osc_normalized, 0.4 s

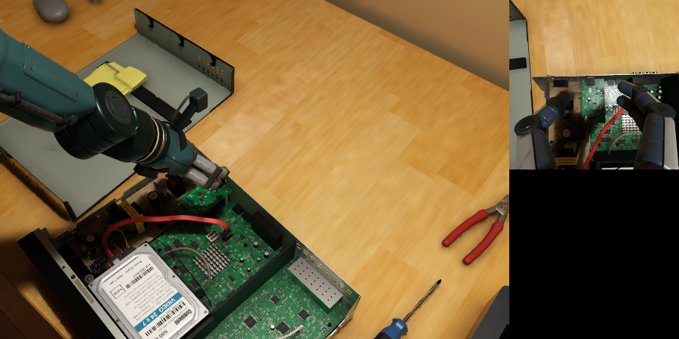R 559 -6 144, 57 -8 -82, -10 -99 2, 53, tips 0 -35 122, 10 33 123, -10 33 123. Camera 259 -351 742, 46 38 -81, 65 -76 1

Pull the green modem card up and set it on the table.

[0.003, 0.017, -0.122, 0.033, 0.024, -0.013, -0.01, 0.000, 0.000, 0.000, 0.000, 0.000, 0.000, 0.000, 0.000, 0.000]
